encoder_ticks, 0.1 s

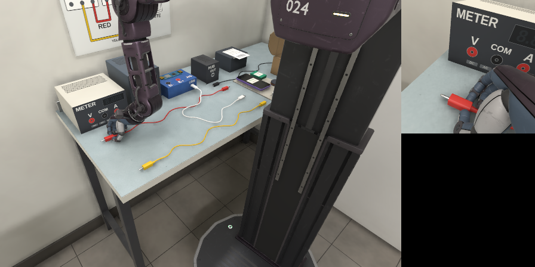R joints 20 64 -106 79 -10 -57 -148, 218 -509 778, 48 -8 -87, -16 -99 0, 4, tips 15 27 90, 16 50 91, 6 36 62, -8 34 55, -18 33 50. Torso joints 827. Base. Camera 528 128 1322, -60 -50 -62, -65 76 2
2274,2781,847,2944,1939,1397,363,4,15,27,90,16,50,91,6,36,62,-8,34,55,-18,33,50,827,0,0,2048

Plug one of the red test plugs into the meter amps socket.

2274,2781,847,2945,1939,1397,363,0,16,37,86,17,40,86,6,36,60,-8,34,52,-18,33,48,827,0,0,2048
